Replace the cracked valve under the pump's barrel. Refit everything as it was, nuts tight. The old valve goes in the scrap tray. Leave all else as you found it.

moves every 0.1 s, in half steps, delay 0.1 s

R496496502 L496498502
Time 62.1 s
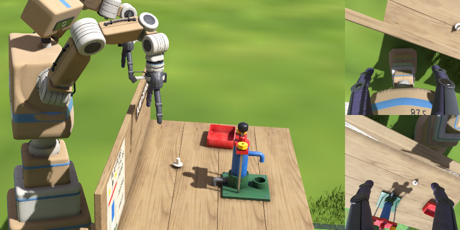C524 R493691693500600500472500596126t500426646i500574647e440623679 L462690796500600500528500404126t500575646i500426647e410624827

R496494502 L496496502
R496488502e504492503 L496488502e498490496
R496476502e503480501 L496478502e496478500
R496466502e503470501 L496466502e496466500
R496458502e503462501 L496458502e496460497
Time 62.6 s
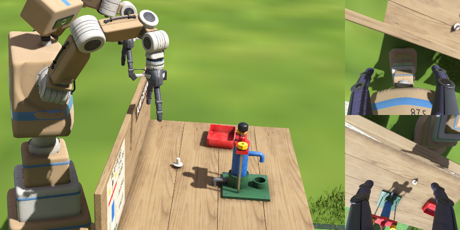C524 R493688693500600500472500596126t500426646i500574647e440621679 L462688796500600500528500404126t500575646i500426647e409622826

R496450502e502456504 L496448502e496454495
R496442502e502452508 L496442502e492452493
R496440502e502452508 L496442502e492454493
R496448502e502456504 L496450502e497456495
R498450501499500498500e503456501 L496450502e500456496
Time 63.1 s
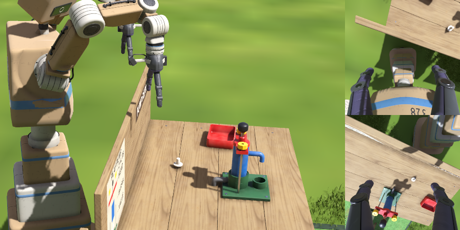C524 R493674693500600501472500596126t500426646i500574647e439609680 L462674796500600500528500404126t500575646i500426647e406609826

R498450501e503456501 L496452502e500456496
R496450502e503456501 L496450502e500456496
R495450503e503456501 L496452502e500458496
R496448502e501456502 L496452502e500456496
R496448500502500499500e501456502 L496454502e501456497
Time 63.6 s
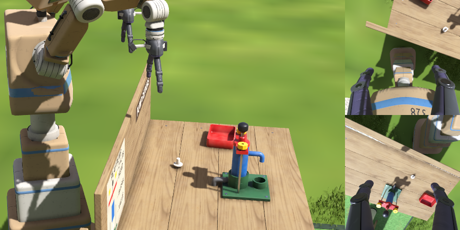C524 R493662693501600500472500596126t500426646i500574647e439597680 L462662796500600500528500404126t500575646i500426647e406597825

R496450500e501456502 L496454502e501456497
R494452501e501458502 L496454502e501460497
R495452503e501456502 L496452502e501458497
R496450502499500498500e501456502 L496452502e501456497
R496452502e501456502 L496456502e501458497
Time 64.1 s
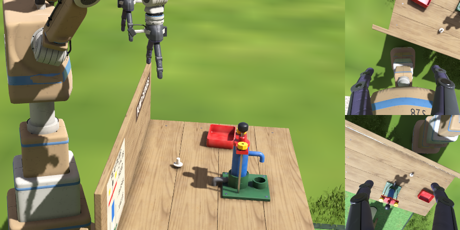C524 R493650693501600501472499596126t500426646i500574647e438586680 L462650796500600500528500404126t500575646i500426647e405585825

R495450503e501456502 L496454502e501458497
R495448503e503456501 L497452504e501458497
R496448502e503454501 L497450504e501456497
R496450500e503456501 L496452502e501458497
R496450500e501454502 L496452502e501456497
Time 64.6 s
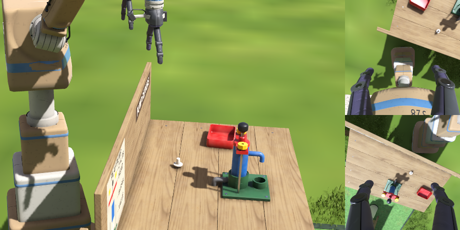C524 R493638693502600501472500596126t500426646i500574647e438574679 L462639797500600500528500404126t500575646i500426647e404573825

R496456502e501456497 L496458502e504456498
R496466502e503464492 L496468502e505460502
R496476502e504476494 L496478502e504474500
R496486502 L496488502
hold
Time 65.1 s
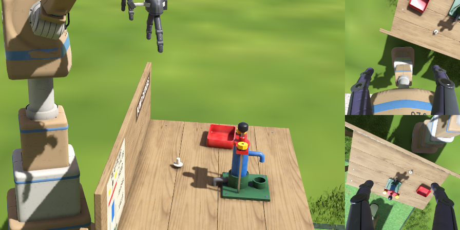C524 R492630693502600501472500596126t500426646i500574647e438563678 L462631796500600500528500404126t500575646i500426647e404562826

hold
R495494503501500497500
hold
hold
B501498498
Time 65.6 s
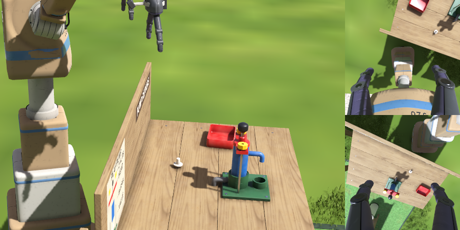C524 R492629693503600501472500596126t500426646i500574647e437563678 L462631796500600500528500404126t500575646i500426647e404562826

B504492492
B509484484
B513475477
B516468470
B519461463
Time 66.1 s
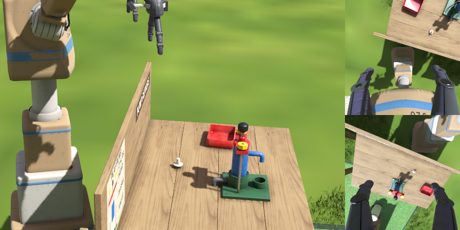C524 R494629682503600501476500597126t500426646i500574647e438563671 L469631787500600500523500403126t500575646i500426647e411562820

L495496498 B523454456
B525450452
B527443446
B529439442
B530437440
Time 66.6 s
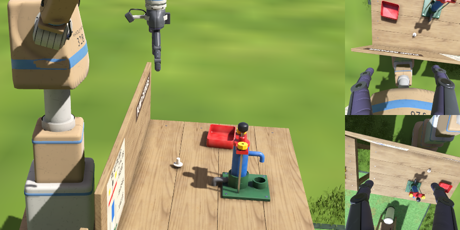C524 R495629642503600500493500600126t500426646i500574647e438563642 L489631749500600500507500400126t500575646i500426647e435562794

B531434437
B532431435
B531434437
B531434438
B530436439
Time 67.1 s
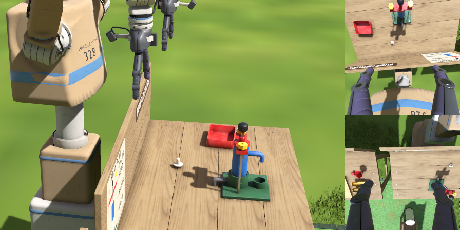C524 R486630588503600500516499599126t500426646i500574647e430563603 L504631695500600501484501401126t500575646i500426647e462562751

B529438441
B528442444
B525448451
B523452455
B520459461
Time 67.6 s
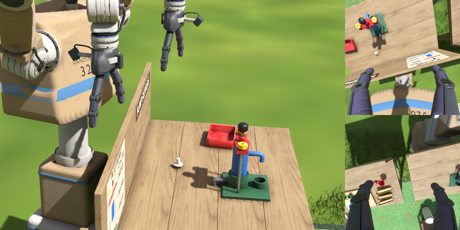C524 R469629546503600500535499594126t500426646i500574647e416563570 L507631647500600501465501406126t500575646i500426647e477562709

B517467468
B514473474
B509482482
B505490490
hold
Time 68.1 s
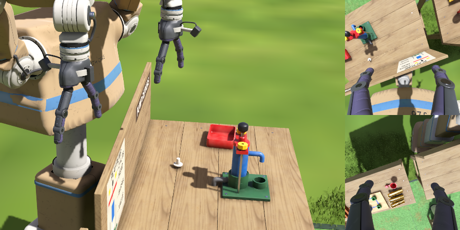C524 R457629526503600499544499590126t500426646i500574647e406563553 L505630623500600501456501410126t500575646i500426647e482562686

hold
hold
hold
hold
hold
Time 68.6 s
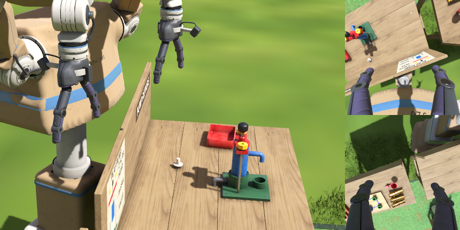C524 R457629526503600499544500590126t500426646i500574647e406563552 L505630623500600500456500410126t500575646i500426647e482562684

hold
hold
E501500
L499498504 E512503
E534508
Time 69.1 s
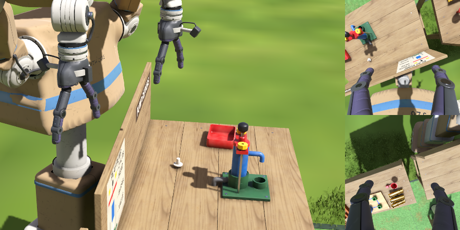C524 R457629526503600499544500590126t500426646i500574647e406563552 L505630623500600500456500410126t500575646i500426647e482562684

E565516
E597523
E626530
E648536
E663539
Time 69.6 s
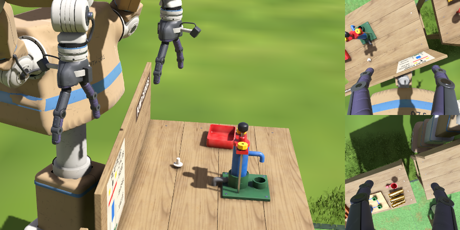C524 R457629526503600499544500590126t500426646i500574647e406563552 L505631623500600500456500410126t500575646i500426647e482562684

E668540
E664539
E650536
E629531
E602525
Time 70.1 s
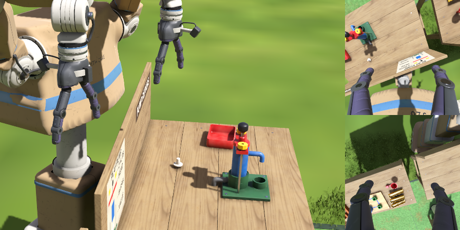C524 R457629526503600499544500590126t500426646i500574647e406563552 L505631623500600500456500410126t500575646i500426647e482562684

E569517
hold
hold
hold
hold
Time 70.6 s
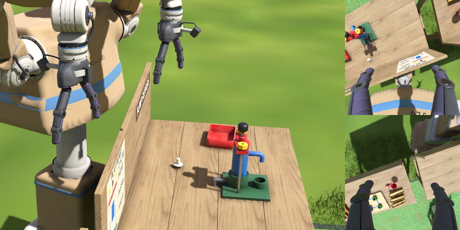C524 R457629526503600499544500590126t500426646i500574647e406563552 L505631623500600500456500410126t500575646i500426647e482562684

hold
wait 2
L514512525500484500500t500488500i500512500
L530528544500470500500
L541536554500462500500t500489500i500511500
L541534554500462500500t500493499i500510499
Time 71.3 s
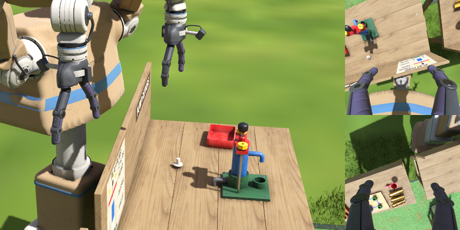C524 R457629526503600499544499590126t500426646i500574647e406563552 L509634628500600500468500405110t500564646i500437647e486562687

L539534554500460500500t500494500i500511500
L538534553501460498500t500494500i500511500
L538536553501460498500t500494500i500512500
L538534553501462498500t500493500i500512500
L539536554500462500500t500493500i500512500
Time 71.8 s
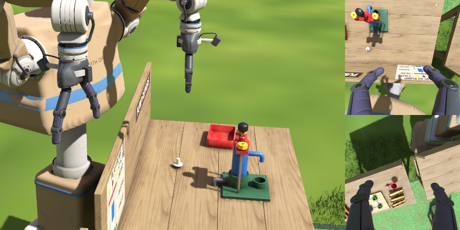C524 R457629526503600499544499590126t500426646i500574647e406563552 L520644641500600500504500400086t500554646i500452647e497562696

L539534554500462500500t500492500i500512500
L539536554500462500500t500492500i500512500
L538534553501462498500t500492500i500505500e546526531
L538534553501460498500t500492500i500505500
L539536554500460500500t500490500
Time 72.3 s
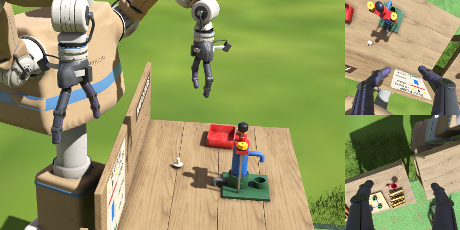C524 R457629526503600499544499590126t500426646i500574647e406563552 L530654654500600500537500407060t500543646i500466647e508566705

L539536554500462500500t500497500i500507499e545534534
L538534553500462500500t500485497i500524493e543538534
L538534551500462500500t500497499i500504499e541540533
L539536554501462498500t500483496i500517495e535538533
L539534554501462498500t500502501i500487503e529534530
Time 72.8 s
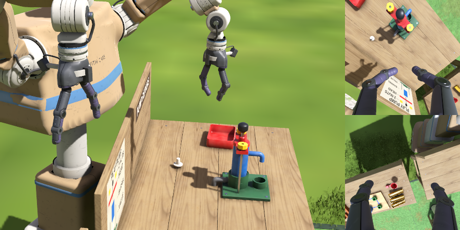C524 R457629526503600499544500590126t500426646i500574647e406563552 L541663666499600500567500425033t500530645i500481644e519575715

L538534553501462498500e525534529
L540536552500460500500e526540532
L538536551500460500500e525542531
L540534552500460500500
L539534554501462498500
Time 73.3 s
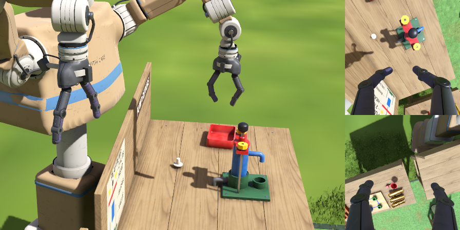C524 R457629526503600499544500590126t500426646i500574647e406563552 L551673679499600500588500453045t500531646i500470646e526584725

L538534553501462498500
L536536550501462498500
L536536550500462500500
L535538550500464500500
L532540546501478498500e514542520
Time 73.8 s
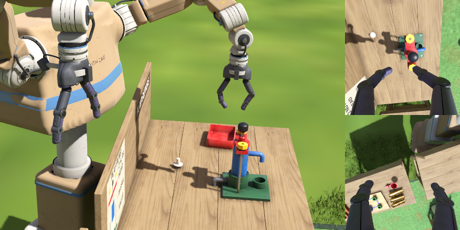C524 R457629526503600499544500590126t500426646i500574647e406563552 L562683692499600500599501485045t500531646i500469646e530593732

L527544547501492498500
L523546545
L521544545e509542516
L520544542
L518538537
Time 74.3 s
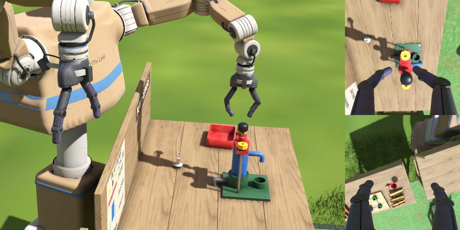C524 R457629526503600499544500590126t500426646i500574647e405563552 L569695704499600500600501492045t500531646i500469646e532603738

L510522523
hold
L497498501
hold
L496502499i500501500
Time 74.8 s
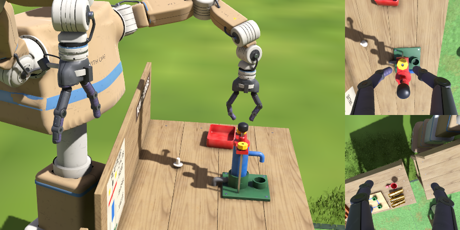C524 R457629527503600499544500590126t500426646i500574647e405563552 L571699708500600500600500492045t500531646i500469646e533607739

L496522494t500494499i500509498
L497546492t500500501i500501500e509538488
L496554494t500491498i500513497e509548493
L493544502t500502501i500497501e506540502
L469522518e495514530
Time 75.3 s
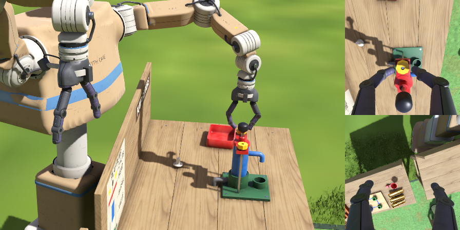C524 R457629526503600499544500590126t500426646i500574647e406563552 L571708706500600500600500492033t500526645i500477645e534613738

L447506531
L441498527
L441498514t500493499
L450498485499502502500t500486498
L467496457t500484498
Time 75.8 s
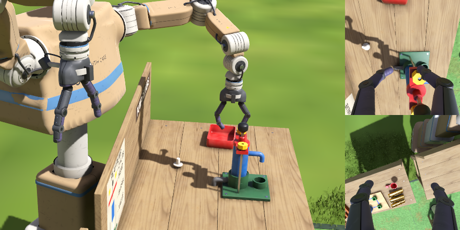C524 R457629527503600499544500590126t500426646i500574647e405563552 L561711712501600501600499493050t500538647i500471646e531614749

R497502492 L493496440t500489498
L517498449
L533498470t500500501
L537496493t500504501
L530496518t500505501
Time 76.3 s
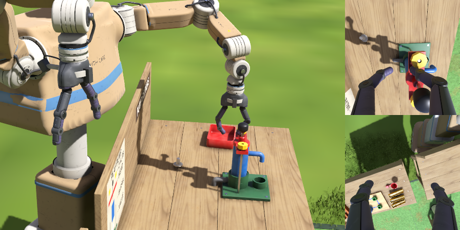C524 R457629526503600499544500590126t500426646i500574647e406563552 L563710701500600500600500492036t500524645i500471646e534615740

L518498537t500507501
L500498551
L480500559t500501500
L459500546t500494499
L448500525t500487499
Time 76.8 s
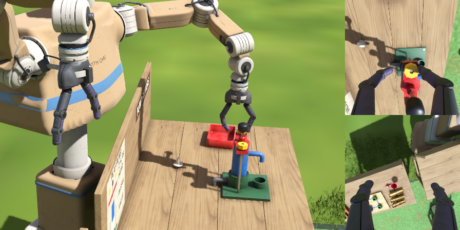C524 R457629526503600499544500590126t500426646i500574647e405563552 L566710709501600499600499491055t500543647i500471646e533615745

L450500491t500482498
L464498459t500479498
L491496439t500486497
L516498446t500495499
L533498470t500502501
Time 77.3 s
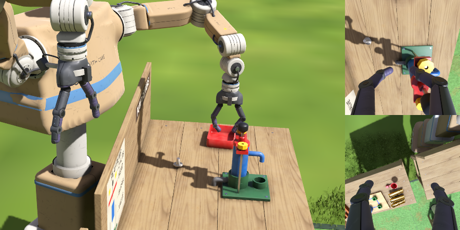C524 R456629526503600499544499590126t500426646i500574647e406564552 L559710704501600500600500492035t500523644i500471646e532615745

L537496493t500506502
L529496520t500507501
L517498539t500506501e498494506
L499498553t500506501e493494525
L479500560t500501500
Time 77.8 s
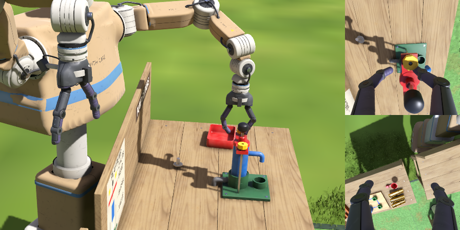C524 R457629526503600499544500590126t500426646i500574647e405563552 L567710703501600499600499491047t500534647i500471646e534615740

L459502546t500493499
L448502523t500487499
L451500488t500483498
L466498459t500481498
L491498439t500487498
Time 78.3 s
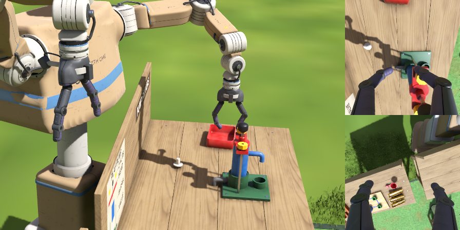C524 R457629528503600499544500590126t500426646i500574647e405563552 L559710711501600500600499493042t500530646i500471646e531614749

L516498448
L531498469t500502501
L537496493t500506501
L530498518t500506501
L519498535t500507501
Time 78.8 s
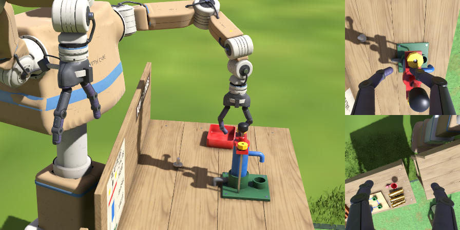C524 R457629526503600499544500590126t500426646i500574647e406563552 L565710701500600500600500492037t500524645i500471646e534615739

L511498534t500507501
L502500529
hold
Lt500496500
Lt500494499
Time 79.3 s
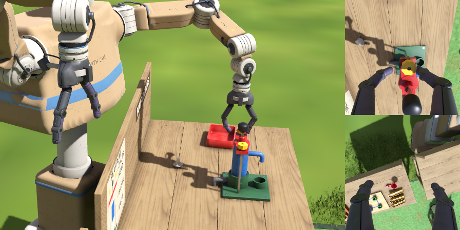C524 R457629527503600499544500590126t500426646i500574647e405563552 L567710705500600499600500491048t500536646i500471646e534615741

Lt500493499
L493500508t500491499
L483498521t500491499
L472494539t500490499
L457494539t500488498
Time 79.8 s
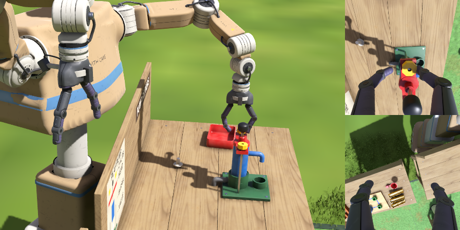C524 R457629526503600499544500590126t500426646i500574647e405563552 L567710707501600499600499491050t500538647i500471646e533615742

L446496524t500482497
L448498491t500479497
L463496462t500482497
L490496449t500494499
L513498454t500505501e516496448
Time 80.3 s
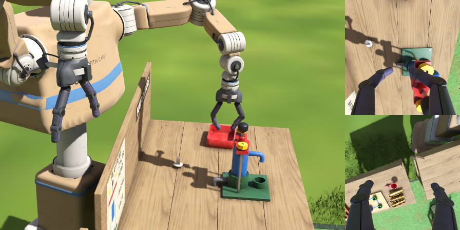C524 R456629527503600499544500590126t500426646i500574647e405563552 L558710707501600500600499492033t500520644i500471646e531615748

L529498468t500509502
L538496489
L531498514t500505501
L521498534
L503498548t500504500
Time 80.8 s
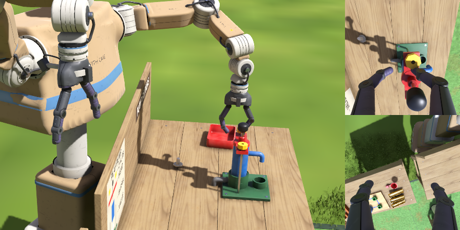C524 R457629526503600499544500590126t500426646i500574647e405563552 L566710702500600499600500491040t500528646i500471646e534614739

L482500557t500501500
L462502550t500495499
L448500529t500488498
L449498498t500482498
L460498465t500479497
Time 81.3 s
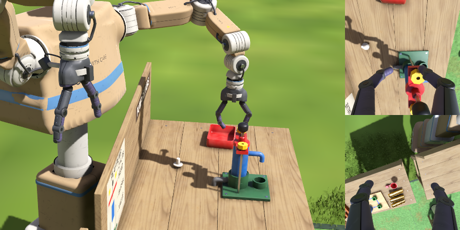C524 R457629527503600499544500590126t500426646i500574647e405563552 L561710712501600500600499493054t500542647i500471646e531614749

L486496441t500485498
L511498444t500493499
L530498466t500502501
L538498489t500506501
L531496514t500507501
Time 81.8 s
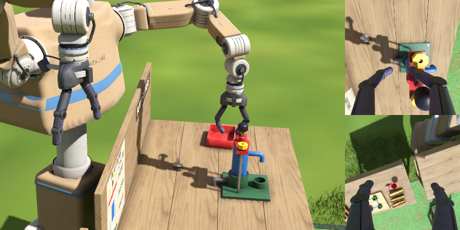C524 R457629526503600499544500590126t500426646i500574647e406563552 L562710701500600500600500492035t500523645i500471646e534615741

L521498534t500506501
L503498548t500505501
L483500560t500502501
L462500550t500495500e487492540
L448500529t500488499
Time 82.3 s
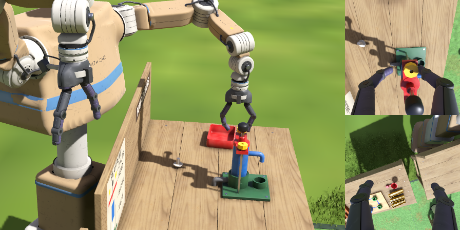C524 R457629526503600499544500590126t500426646i500574647e405563552 L566709709501600500600499491055t500543647i500471646e533615744

L450500496t500483498
L460498465t500479498
L486496441t500485498
L511498442t500494499
L531500465t500501500
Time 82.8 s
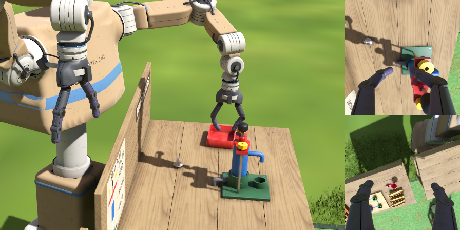C524 R456629526503600499544500590126t500426646i500574647e406563552 L559710705500600500600500492036t500523645i500471646e532614746

L538498489t500506501
L543496516t500507501
L548496536t500506501
L538498536t500506501
L517498522
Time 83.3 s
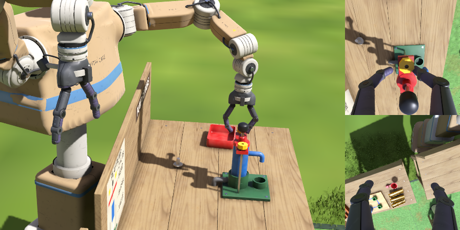C524 R457629526503600499544500590126t500426646i500574647e405563552 L570710705500600500600500492042t500529646i500471646e534615738

Lt500501500
Lt500499500
hold
hold
L496496500
hold
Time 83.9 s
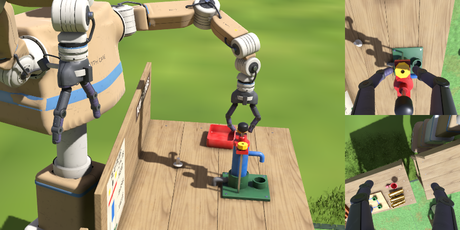C524 R457629526503600499544500590126t500426646i500574647e406563552 L571710706500600500600500492042t500530646i500471646e534615738

L496494500
hold
hold
hold
L497500501500490500500t500498500i500503500
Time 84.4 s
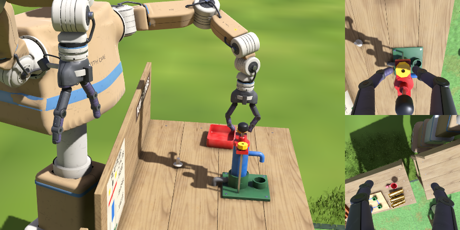C524 R457629526503600499544500590126t500426646i500574647e406563552 L571709706500600500600500492042t500530646i500471646e534614739

L497500501500482500500t500492498i500511498
L497498501500486500500t500495500i500504500
Lt500496500i500504500
L497498501t500497501i500502501
L497498501500492500500t500492498i500512497
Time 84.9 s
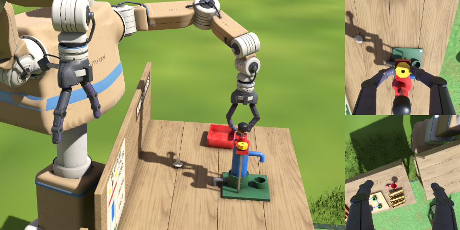C524 R457629526503600499544500590126t500426646i500574647e406563552 L571710706500600500600500500031t500524646i500477646e534615739

L497498501500456500500t500480492i500529487
L497498501500416500500t500477489i500533483
L497498501500396500500t500480492i500528487
L497496501500398500500
L496492500500432500500i500528488
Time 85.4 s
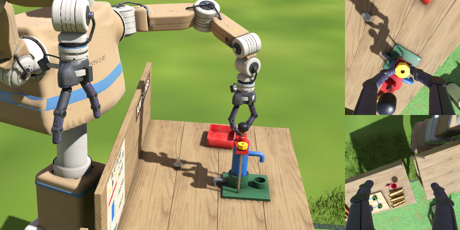C524 R457629526503600499544500590126t500426646i500574647e406563552 L571710706500600500583500555024t500521645i500480645e534618739

L496490500i500527488e499494491
Lt500482493
hold
Li500526489
hold
L497494501
